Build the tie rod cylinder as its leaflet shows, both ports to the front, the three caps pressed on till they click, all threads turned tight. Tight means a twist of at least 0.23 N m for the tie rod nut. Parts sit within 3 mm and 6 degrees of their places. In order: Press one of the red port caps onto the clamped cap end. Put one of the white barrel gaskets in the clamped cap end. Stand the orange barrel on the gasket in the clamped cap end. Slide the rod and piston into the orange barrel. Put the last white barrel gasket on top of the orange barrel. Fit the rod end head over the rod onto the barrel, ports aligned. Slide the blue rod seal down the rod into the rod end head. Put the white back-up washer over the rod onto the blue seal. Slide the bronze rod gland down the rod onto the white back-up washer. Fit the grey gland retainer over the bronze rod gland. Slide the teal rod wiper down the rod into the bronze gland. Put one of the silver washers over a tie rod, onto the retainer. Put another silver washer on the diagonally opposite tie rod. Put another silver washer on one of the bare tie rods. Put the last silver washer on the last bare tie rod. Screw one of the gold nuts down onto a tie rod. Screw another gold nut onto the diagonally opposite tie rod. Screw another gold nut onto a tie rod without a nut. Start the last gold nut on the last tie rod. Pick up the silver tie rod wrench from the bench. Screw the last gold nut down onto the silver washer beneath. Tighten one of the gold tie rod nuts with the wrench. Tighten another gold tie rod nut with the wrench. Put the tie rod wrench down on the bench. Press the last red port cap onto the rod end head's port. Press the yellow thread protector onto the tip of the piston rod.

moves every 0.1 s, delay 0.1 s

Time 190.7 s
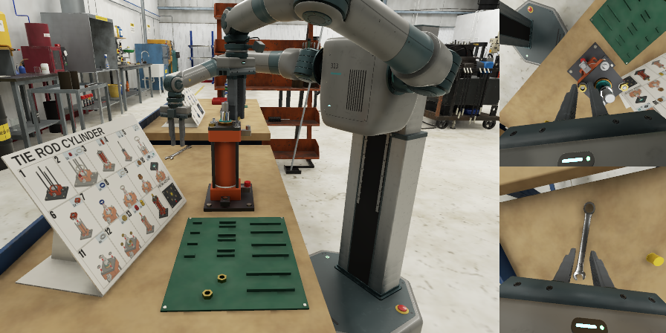C519 R420595606500600500595500470034e485504656 L490543496500600500462500407025e536466425

L501499499501423501500
L502499499501423500500e507475511
L501499499500427500500
L501499499500446500500
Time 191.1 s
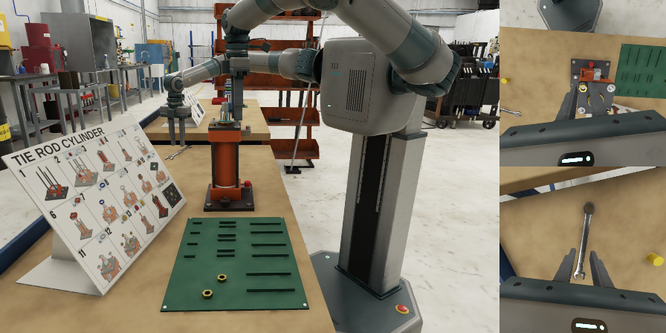C519 R420595606500600500595500470034e485504656 L490543496500600500543500410025e538458428

L501499500500472500475
L501499499500511500500
L502499500500544500500
L501499500500566500500
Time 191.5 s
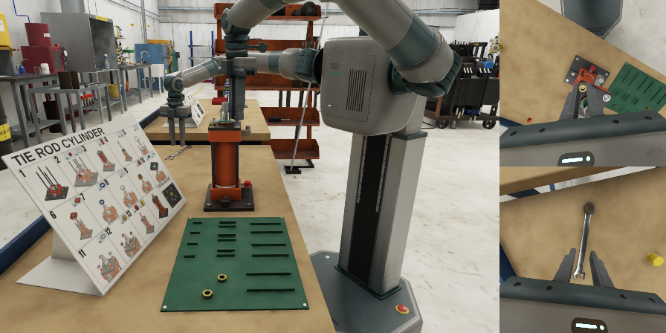C519 R420595606500600500595500470034e485504656 L490543496500600500549500413016e538457428

L501499500500576500500
L501499500500579500500
L501499500500580500500e492527491
L501499500500581500500
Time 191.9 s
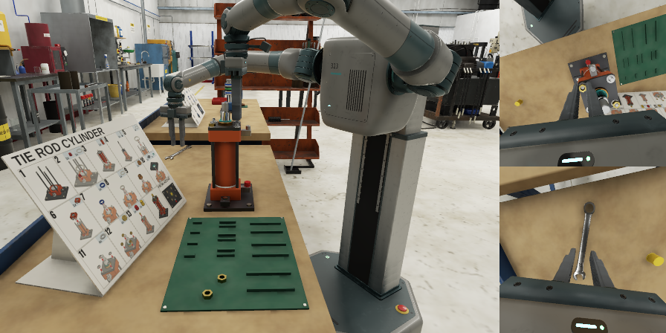C519 R420595606500600500595500470034e485504656 L490543496500600499469499405016e536466425

L501499500500581500500
L501499500500581500500
L501499500500581500500e493524496
L501499500500581500500
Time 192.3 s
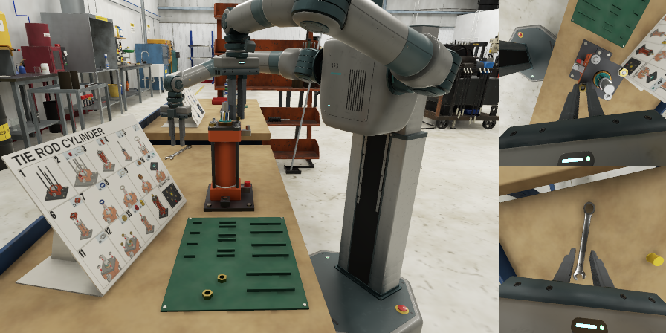C519 R420595606500600500595500470034e485504656 L490543496500600500407499463016e534473423

L501499500500581500500
L501499500500581500500
L501499500500581500500e494519500
L501499500500581500500
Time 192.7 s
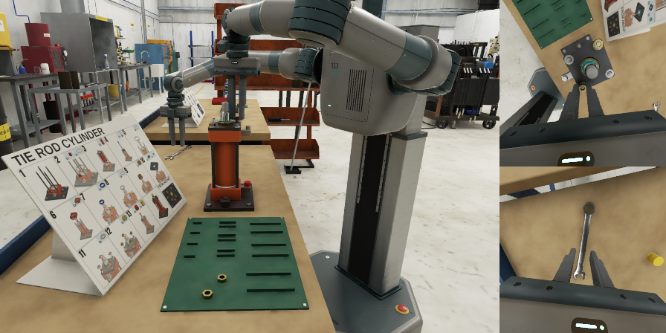C519 R420595606500600500595500470034e485503656 L490543496500600500412500548016e532480422

L501499500500581500500
L500499500500580500500
L500499500500579500500
L500499500499578500500
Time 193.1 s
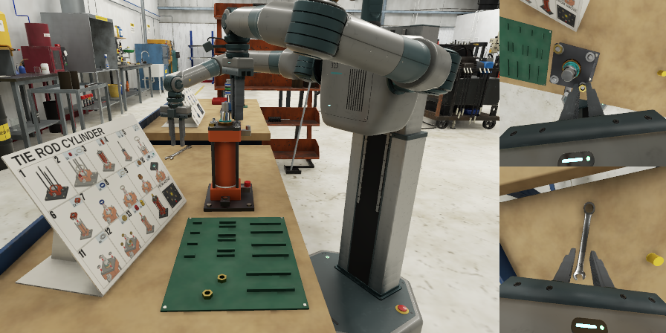C519 R420595606500600500595500470034e485503656 L490543496500600500470500595016e531484422

L500499500500577500500
L500499500500577501500e497511502
L500499500500576501500
L500499500500561501500
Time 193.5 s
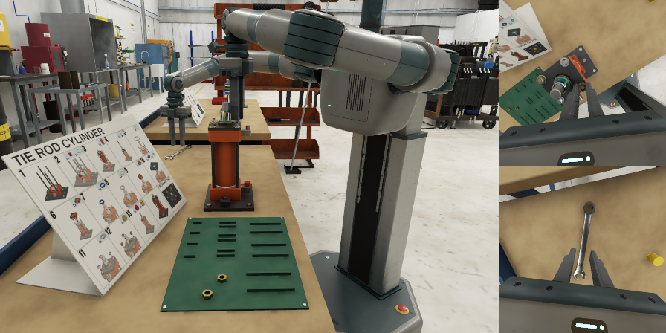C519 R420595606500600500595500470034e485504656 L490543496500600500559500581016e530489422

L500499501500538501500
hold
hold
hold
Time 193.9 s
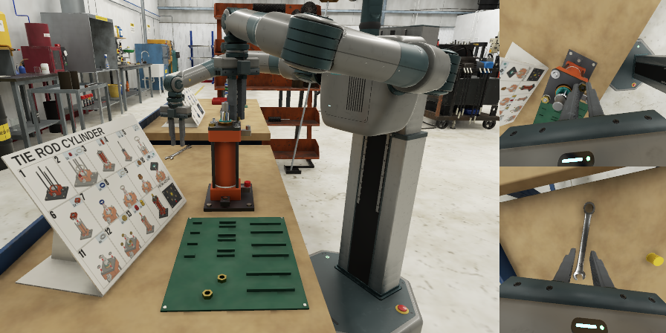C519 R420595606500600500595500470034e485504656 L490543496500600500582500557016e530491422

hold
L501499501500476500510e504480500
L500499501500451500509
L501499500500431501500e506472500
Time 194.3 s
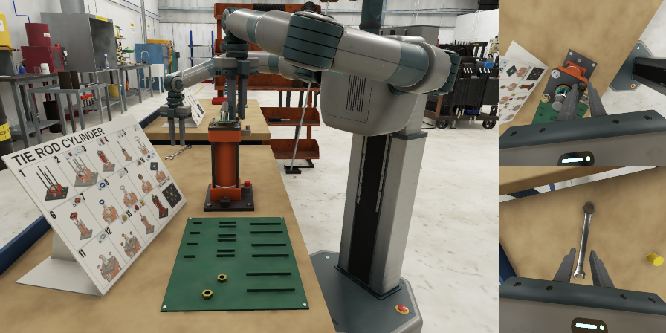C519 R420595606500600500595500470034e485504656 L490543496500600500576500565026e530490422

L502499499500423501500
L502499499501421501500
L502499499501420500500e505482500
L502499500501420500500
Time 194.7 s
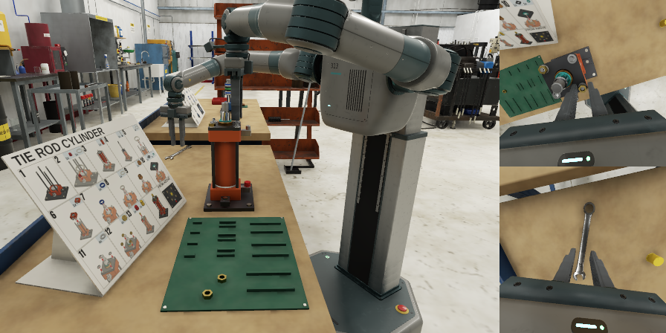C519 R420595606500600500595500470034e485503656 L490543496500600500494500600025e532480422

L501499500500419500500
L501499500500419500500
L501499500500420500500
L501499500501423501500
